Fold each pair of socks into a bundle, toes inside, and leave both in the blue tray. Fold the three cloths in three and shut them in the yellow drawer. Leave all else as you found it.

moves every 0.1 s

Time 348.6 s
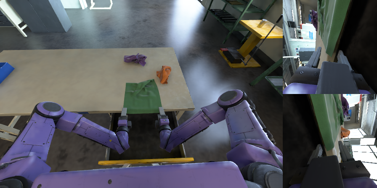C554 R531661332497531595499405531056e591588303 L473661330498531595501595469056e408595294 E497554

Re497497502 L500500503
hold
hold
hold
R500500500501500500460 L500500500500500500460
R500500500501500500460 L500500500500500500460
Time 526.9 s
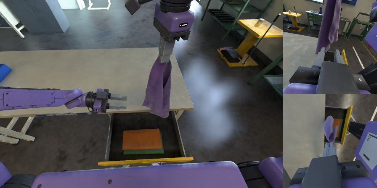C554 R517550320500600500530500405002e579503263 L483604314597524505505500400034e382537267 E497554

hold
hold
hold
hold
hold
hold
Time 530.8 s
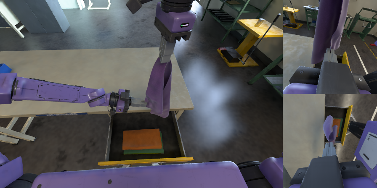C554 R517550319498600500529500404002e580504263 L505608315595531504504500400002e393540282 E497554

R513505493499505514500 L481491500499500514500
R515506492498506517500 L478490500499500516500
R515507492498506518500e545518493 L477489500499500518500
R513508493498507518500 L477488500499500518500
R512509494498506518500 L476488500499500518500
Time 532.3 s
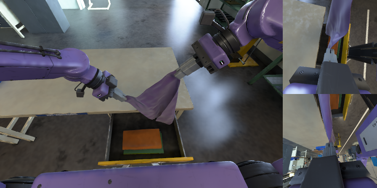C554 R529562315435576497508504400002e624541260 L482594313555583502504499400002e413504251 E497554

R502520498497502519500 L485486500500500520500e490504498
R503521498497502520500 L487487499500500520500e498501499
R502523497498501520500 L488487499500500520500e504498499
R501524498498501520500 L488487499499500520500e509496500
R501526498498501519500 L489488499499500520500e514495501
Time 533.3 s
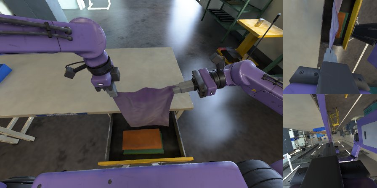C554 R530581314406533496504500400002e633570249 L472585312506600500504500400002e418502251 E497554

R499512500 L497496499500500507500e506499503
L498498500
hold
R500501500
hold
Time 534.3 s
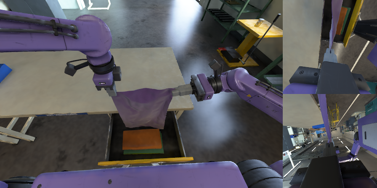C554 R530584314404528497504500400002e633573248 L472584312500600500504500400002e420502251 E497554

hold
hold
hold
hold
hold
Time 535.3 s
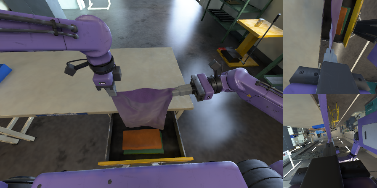C554 R530584314404528497504500400002e633572248 L472584312500600500504500400002e420502251 E497554

hold
hold
hold
hold
hold
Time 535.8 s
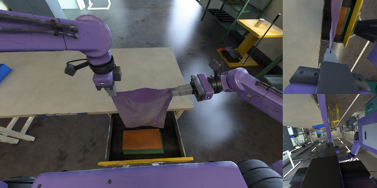C554 R530584314404528497504500400002e633572248 L472584312500600500504500400002e420502251 E497554

hold
hold
hold
R499503497500498501500 L499503496498500500500
R499507492500495501500 L498506491497500500500e492504504
R498513486500491501500 L496511484495500500500e485507508
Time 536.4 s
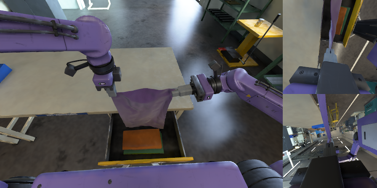C554 R530585313404527495505500400002e633572248 L472584311500600499504499400002e419502252 E497554

R498517480499487501500 L495515479493500500500e479510511
R498518477499485500500 L495516476491500500500e477512513
R498518474499484500500 L495516474491500500500e476514514
R499515473500485500500 L497514472491500500500e476514512
R499512471500486501500 L498512471492500500500e476514510
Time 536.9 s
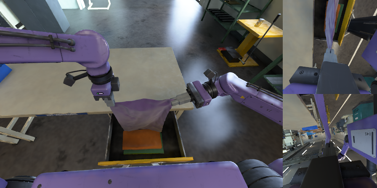C554 R529590306406527480521500402002e633570251 L470589303500600490504490401002e411506256 E497554

R500509469500488501500 L499509469493500499500e477514508
R500507467499489501500 L500507468494499499500e477514506
R501506466499490501500 L500506466494500500500e478514505
R501506466499491501500 L501505466494500500500e480514506
R502505467500491501500 L502505466494500500500e482515507
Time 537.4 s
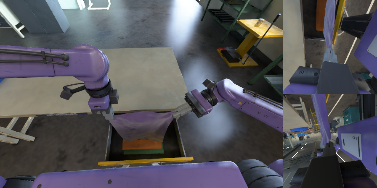C554 R529594292410525465536500407002e633574248 L470593290501598481504481402002e402511258 E497554

R502506468500491500500 L502505468494500500500e483515508
R502507469500490500500 L502508469494500500500e485515509
R501510471500490500500 L502510472495500500500e489512508
R501516474500489500500 L501516474495500499500
R501521478501490500500 L501520479
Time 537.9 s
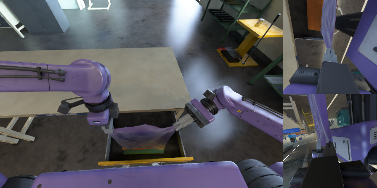C554 R530597282414525455546500411002e633578244 L471595279500597475504475403002e397516261 E497554

R501521491501497500500 L500521491499500500500
R500519504500506499500 L500519505501500500500
R500514518500513499500 L499514518504500500500
R499510527499517499500 L499510526505500500500
R499507531499517499500 L499507531507500500500
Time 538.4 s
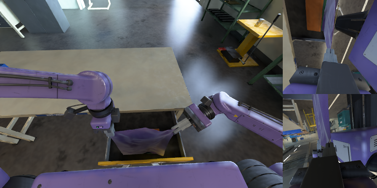C554 R530604281413525457545500410002e633580242 L471602278501597475504475403002e398518264 E497554

R498505532499517498500 L498505532507500500500
R499507531499515499500 L498507531507500500500
R499510528500513499500 L498510528506500501500
R499516526500510499500 L499516525506500501500
R499521524500509499500 L499521523506500500500e505506515
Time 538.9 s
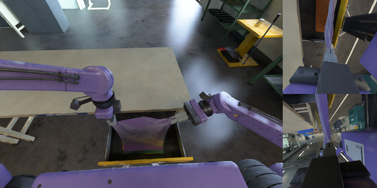C554 R529607293407526475525498403002e633579242 L470606291500599483504483401002e400518268 E497554

R498525523500508500500 L499524522505500500500e505508516
R499526522501508500500 L499526522505500500500
R498526522501508500500 L499525522505500500500e510504514
R499525522501507499500 L499524522506500500500
R500525522500507499500 L499523522506500500500
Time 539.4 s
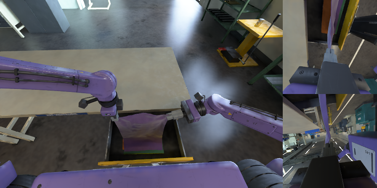C554 R529617302405526485515499401002e633572251 L470616299500599490504490401002e403520274 E497554

R499525523500506499500 L499523522506500500500
R499525523500506499500 L498524522506500500500
R498525523501506500500 L498524522506500500500
R499526520501506500500 L499525519505500500500
R499527514501505500500 L500526514504500500500
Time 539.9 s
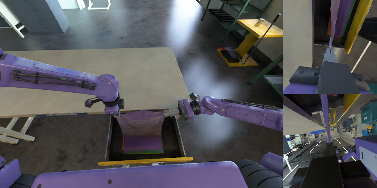C554 R528626310404526492508499400002e629565263 L469625308500600497504497400002e407523279 E497554

R500526505501504500500 L500525505502500500500
R500524496502503500500 L500524496499500500500
R500520485 L500520484497500500500
R501517475502501499500 L501517475495500500500e501507507
R501515470 L501515471494500500500
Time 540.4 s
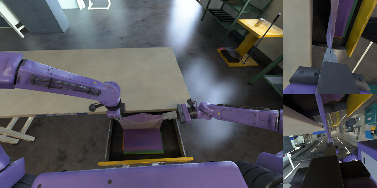C554 R528635309404526496504501400002e629568265 L469634306500600496504496400002e410525283 E497554

R501515469502499500500 L501516470494500499500
R501516471502498500500 L501516471495500499500
R501518473 L501518472495500499500
R501519473501497500500 L501518473495500500500
R501519474501497500500 L501519474495500500500
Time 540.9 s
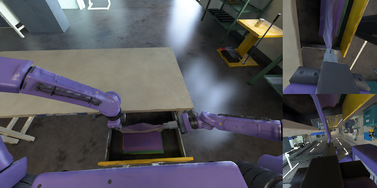C554 R529641298404527495506503400002e630571261 L470640295500599489504488401002e411528286 E497554

R501518475501496500500 L501518476496500500500
R501517478 L501517478496500500500
R501515482500497500500 L500515482496500500500
R501512487 L500511487
R500508492500498499500 L500507492
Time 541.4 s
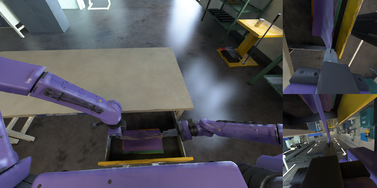C554 R529648290404526491510504401002e630572262 L470646287500599483504483401002e414530289 E497554

R500504496
L500502498
hold
hold
hold
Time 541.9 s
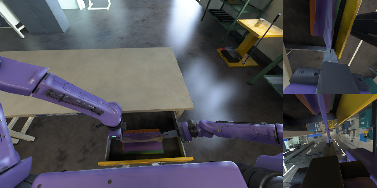C554 R529649289404527490511504401002e630572262 L470648286500599483504483402002e415530290 E497554

hold
hold
hold
hold
hold
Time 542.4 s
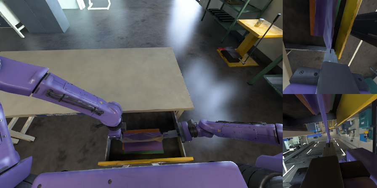C554 R529649289404527490511504401002e630572262 L470648286500599483504483402002e415530290 E497554

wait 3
R500500499 L500500499
R500502496501500501500 L500502496499500500500e497504502
R501505491502499500500 L501505492498500500500
R501510485503498500500 L501509485496500499500
R502513479502497500500 L502513480495500499500
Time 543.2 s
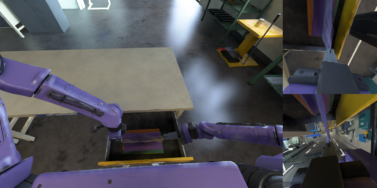C554 R530650286404527490512506401002e630573262 L470649284501598480504480402002e415532291 E497554

R501516476500496500500 L501515475495500499500
R501517474497495500500 L502517474495500500500
R501518474495494499500 L501518474495500500500
R501519476492492499500 L501519476
R501521480488490499500 L501520480
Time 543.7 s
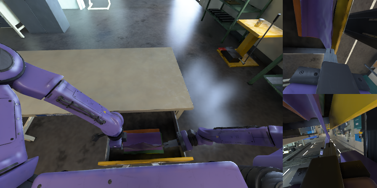C554 R530656277405527483518502402002e628575266 L471655275501597475504475403002e419536295 E497554

R501523486486488500500 L500522485e514515511
R500525497485487500500 L500524496e510519512
R499525509485488500500 L499524508e504521510
R498522517485494499500 L499523516e501520509
R498520520486502497500 L499521520e499518507
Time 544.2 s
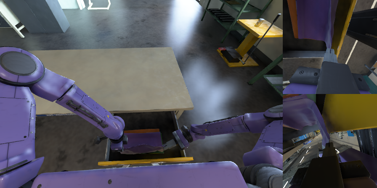C554 R530665276409522464533483407002e619580282 L471664274501597474504474403002e423542299 E497554

R498517521487509495500 L499518521
R499516521487514494500 L499515521
R499515521487517493500 L499514521501500500500
R499514521486518492500 L499513521
R500514520487518491500 L499514520
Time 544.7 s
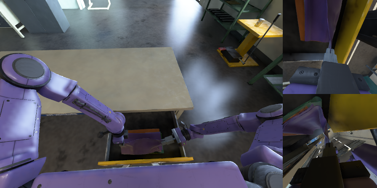C554 R529672285406524477513463408002e616584284 L471670282501597475504475403002e422548301 E497554

R500514518488518490500 L499514518501500500500
R500513516489517488500 L499514516
R500513515490517486500 L499513515502500500500
R500513514490516485500 L499513514
R500513514491516485500 L499513514
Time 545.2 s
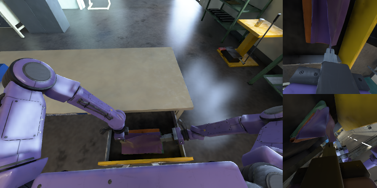C554 R529676291407535492489451414002e618583282 L470675288501597476504476403002e423552302 E497554

R499513513491516485500 L499513514
R500514513491516484500 L499514514501500500500
R499515514490515484500 L500515514e499515503
R500517514490513483500 L500517515502500500500
R500519516490512483500 L500519516
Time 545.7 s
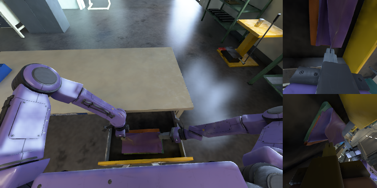C554 R529683297417555505460446426002e618582282 L470682294501597477504477403002e423558303 E497554

R499520516490511482500 L499521516502500500500
R499521516490510482500 L499521516502500500500
R499520515491508483500 L499520515503500500500
R500518514492507486500 L499518513
R500514511494505489500 L499514511
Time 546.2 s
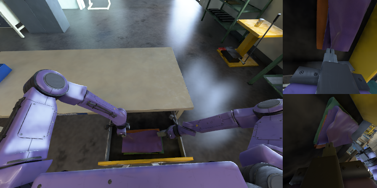C554 R529690302430571506442448438002e614582288 L470689299501598480504480402002e425564304 E497554

R500509507 L500509506
R500505503498502496500
L500502501
hold
hold
hold
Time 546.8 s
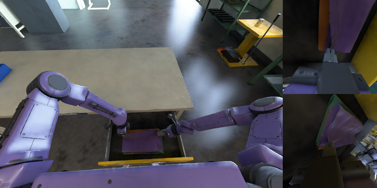C554 R529692304435576506436449442002e611582290 L470691301501598480504480402002e425566305 E497554

R500500500500500500522 L500500500500500500522
hold
hold
hold
R501499502501499500500 L500499503
